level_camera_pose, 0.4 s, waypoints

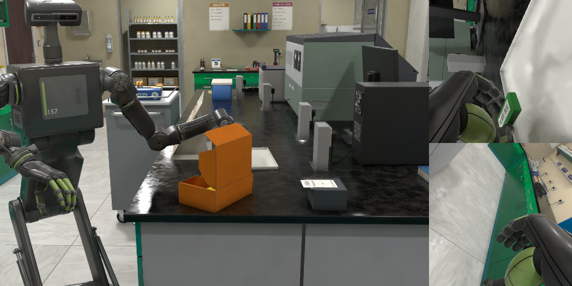R -416 458 1111, 17 95 -25, 98 -20 -9, 58, tips 14 10 124, 21 83 125, 4 83 125, -13 83 121, -27 85 109. L 109 536 2094, -10 76 64, -97 7 -24, 24, tips 15 -27 124, 21 -67 125, 4 -65 125, -12 -60 122, -28 -63 109. Base. Camera 600, 0 25 97, 100 1 0
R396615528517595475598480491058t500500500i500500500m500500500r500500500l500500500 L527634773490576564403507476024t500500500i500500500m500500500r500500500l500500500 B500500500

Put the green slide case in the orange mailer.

L526627739510576565400508505009t503484496i500511497m500506498
